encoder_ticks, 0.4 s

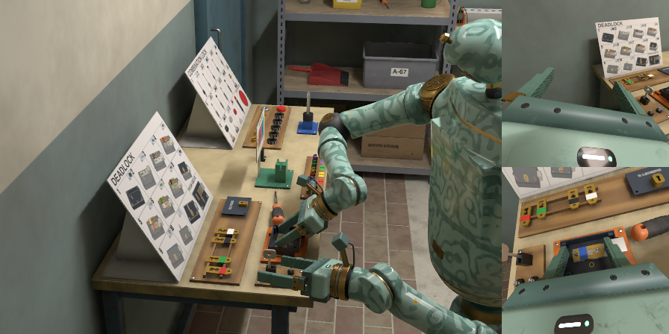R joints 67 37 -93 121 51 -120 -36, 491 -174 33, 72 -24 -65, -31 -95 0, 66. L joints 19 23 -7 114 66 -45 152, 579 177 178, 83 -56 -7, -55 -78 -30, 110. Torso joints 323. Base. Camera 812 1299 966, -15 -89 -44, -99 17 -1
2811,2474,995,3430,2633,679,1637,66,2266,2305,1971,3350,2800,1540,3772,110,323,0,0,2048

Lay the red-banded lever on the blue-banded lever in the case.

2876,2516,970,3461,2531,841,1480,66,2266,2304,1971,3350,2799,1540,3773,110,324,0,0,2048
